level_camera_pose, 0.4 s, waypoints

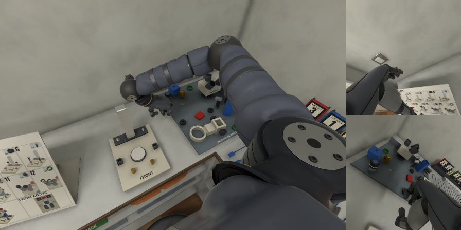R -53 545 457, 0 100 0, 89 0 45, 13, tips 17 27 107, 18 66 108, 6 43 74, -10 40 66, -21 39 60. L -475 202 177, 0 100 0, 64 0 -76, 96, tips 15 12 123, 21 -106 124, 4 -106 125, -13 -107 122, -28 -104 102. Base. Head -40 50. Camera 645, 0 77 64, 100 0 0
R487636364500600500589500545013t500500500i500500500m500500500r500500500l500500500 L381550294500600500564500424096t500500500i500500500m500500500r500500500l500500500 B500500500 E500500

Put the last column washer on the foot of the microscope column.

R508644394500600500589500545013l501500499 L381550294500600500565500424096 E500499
